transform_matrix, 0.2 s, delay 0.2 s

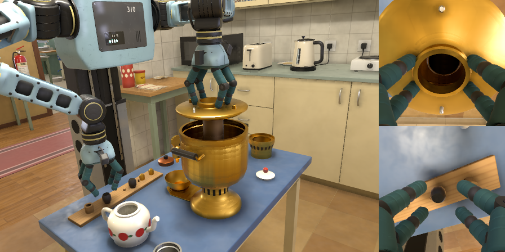R 264 -250 75, 0 0 -100, -33 -94 0, 33, tips 19 -24 131, 19 25 131, -19 25 131, -19 -25 131. L 497 -55 301, -1 0 -100, 100 0 -1, 55, tips 19 35 130, 19 -36 131, -19 -35 131, -19 34 131. Base. Camera 910 -620 476, -62 72 -33, 77 64 -6
right matrix: 0.943 -0.333 -0.005 0.264 -0.333 -0.943 0.005 -0.250 -0.006 -0.003 -1.000 0.075; gripper: 0.033; thumb: 0.019 -0.024 0.131; index: 0.019 0.025 0.131; middle: -0.019 0.025 0.131; ring: -0.019 -0.025 0.131
left matrix: -0.004 1.000 -0.008 0.497 1.000 0.004 0.000 -0.055 0.000 -0.008 -1.000 0.301; gripper: 0.055; thumb: 0.019 0.035 0.130; index: 0.019 -0.036 0.131; middle: -0.019 -0.035 0.131; ring: -0.019 0.034 0.131
base: 0.000 0.000 0.000

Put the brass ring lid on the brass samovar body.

right matrix: 0.943 -0.333 -0.005 0.264 -0.333 -0.943 0.004 -0.250 -0.006 -0.002 -1.000 0.075; thumb: 0.019 -0.025 0.132; index: 0.019 0.025 0.132; middle: -0.019 0.024 0.131
left matrix: -0.003 1.000 0.004 0.498 1.000 0.003 -0.003 -0.054 -0.003 0.004 -1.000 0.299; gripper: 0.040; thumb: 0.018 0.007 0.123; index: 0.019 0.004 0.117; middle: -0.019 0.005 0.117; ring: -0.019 -0.003 0.117
